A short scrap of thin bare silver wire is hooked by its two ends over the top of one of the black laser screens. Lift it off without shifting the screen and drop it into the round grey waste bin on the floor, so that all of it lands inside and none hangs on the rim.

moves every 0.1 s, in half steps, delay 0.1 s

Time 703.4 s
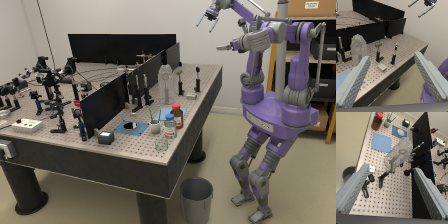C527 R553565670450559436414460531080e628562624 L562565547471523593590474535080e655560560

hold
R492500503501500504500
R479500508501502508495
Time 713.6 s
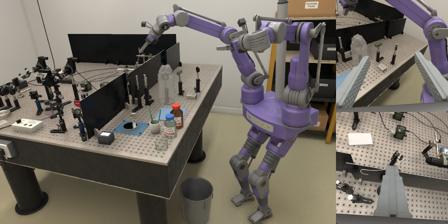C527 R453587638438570535531482593000e586572636 L562565547471523593590474535080e655560560

R591452442493492495500
R595458440493492493500
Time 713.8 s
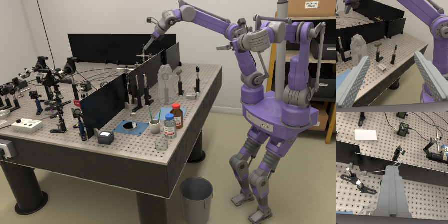C527 R462582632437571531528483594000e594568636 L562565547471523593590474535080e655560560

R597464439492492491500
R601472439492492491500
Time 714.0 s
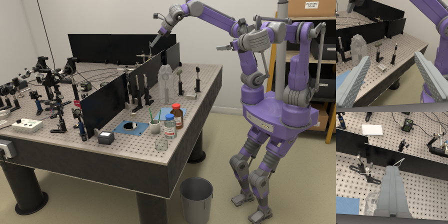C527 R473577626438574528525485596000e601565636 L562565547471523593590474535080e655560560

R602480438492490489500
R604488438492490487500
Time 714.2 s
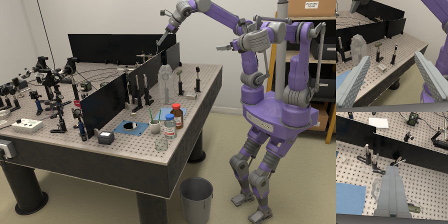C527 R484575619440576523522487597000e607563637 L562565547471523593590474535080e655560560

R604496436490490488500
R604506436489488486500
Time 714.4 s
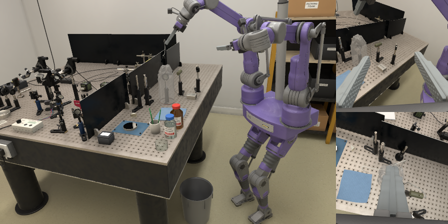C527 R495573613443580519518490598000e614561639 L562565547471523593590474535080e655560560

R606516436491486485500
R604526436493486485500
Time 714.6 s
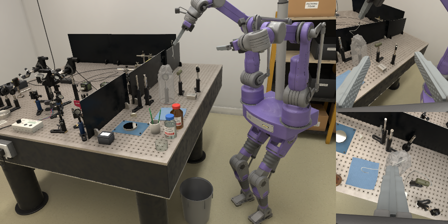C527 R506574606446583513512492599000e620560642 L562565547471523593590474535080e655560560

R602534436493486485500
R599544439493484483500
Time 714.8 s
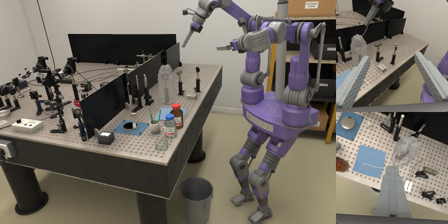C527 R518577599449586509507494600000e626559646 L562565547471523593590474535080e655560560

R595554440493482483500
R589564441495482485500
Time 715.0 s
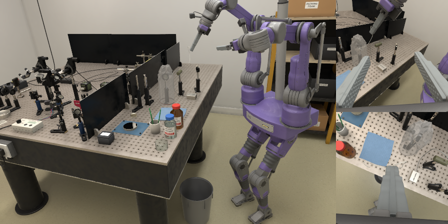C527 R528582593454589504501496600000e630559650 L562565547471523593590474535080e655560560

R585574442495482487500
R577582445496482489500
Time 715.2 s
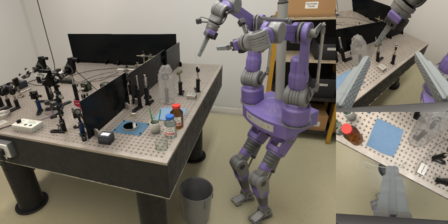C527 R538589587458591500494497600000e633559655 L562565547471523593590474535080e655560560

R570588448496482491500
R562594450497484492500
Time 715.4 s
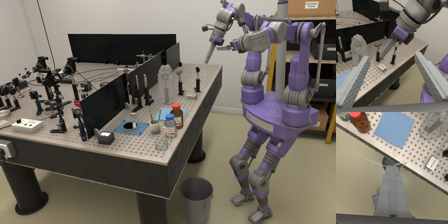C527 R546598581461592496487499599000e635560659 L562565547471523593590474535080e655560560

R556598453497484494500
R549602458497484496500
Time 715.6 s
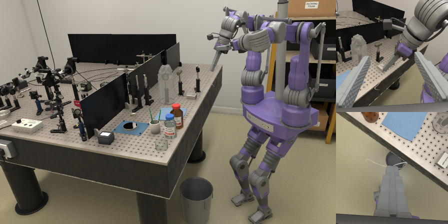C527 R552609576463593493482500598000e635561663 L562565547471523593590475535080e655560560

R542606462497486496500
R534610463499488496500
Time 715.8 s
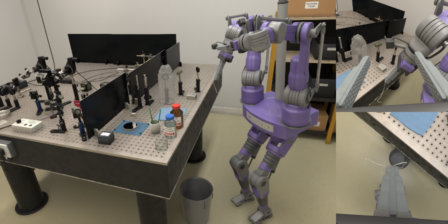C527 R557620571464593490476501597000e635561666 L562565547471523593590475535080e655560560

R528612466500490498500
R523612469500492498500
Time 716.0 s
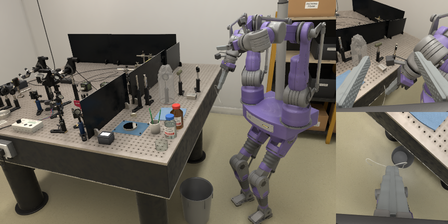C527 R561632568465593489472501596000e634561665 L562565547471523593590475535080e655560560

R518614474502494500500
R512616477506496499500
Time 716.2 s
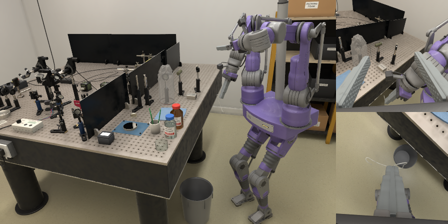C527 R563644564466593488469501595000e631560663 L562565547471523593590475535080e655560560

R509616480508498499500
R503616483512498500500
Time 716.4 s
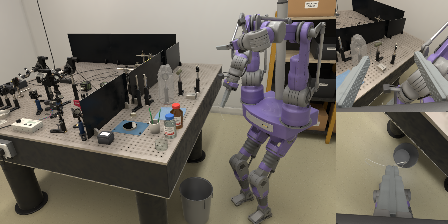C527 R564657562466593490468499595000e627560657 L562565547471523593590475535080e655560560

R499618486514498501500
R496618491514500501500
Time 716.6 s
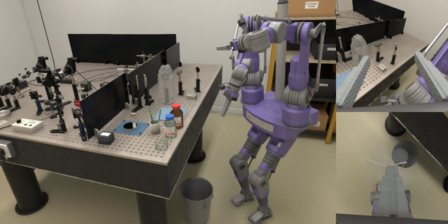C527 R564670561465594494468494594000e622559647 L562565547471523593590475535080e655560560

R493618493516502501500
R489618496518504501500
